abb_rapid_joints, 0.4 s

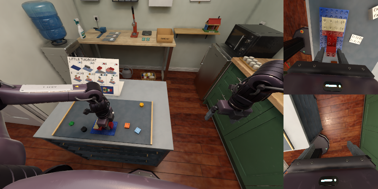R joints -38 125 28 112 -65 19 136, 439 -335 206, 0 0 -100, 0 -100 0, 110. L joints 95 60 -118 117 -68 -9 -122, 383 258 70, 0 0 -100, 100 5 0, 42. Torso joints 810. Base. Camera 134 12 669, 66 11 -75, 16 -99 0
T_ROB_R: MoveAbsJ [-37.8,125.5,27.9,112.3,-65.0,19.3,136.4], vmax, fine, tool0;
T_ROB_R: g_MoveTo 110.0;
T_ROB_L: MoveAbsJ [95.0,60.4,-118.2,117.5,-67.6,-8.6,-122.2], vmax, fine, tool0;
T_ROB_L: g_MoveTo 42.4;
Set_torso [810.2];
Set_base [0.0,0.0,0.0];

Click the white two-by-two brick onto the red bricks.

T_ROB_R: MoveAbsJ [-37.9,125.5,27.9,112.3,-65.0,19.3,136.4], vmax, fine, tool0;
T_ROB_L: MoveAbsJ [98.5,62.7,-115.9,116.4,-71.9,-4.5,-121.7], vmax, fine, tool0;
T_ROB_L: g_MoveTo 46.8;
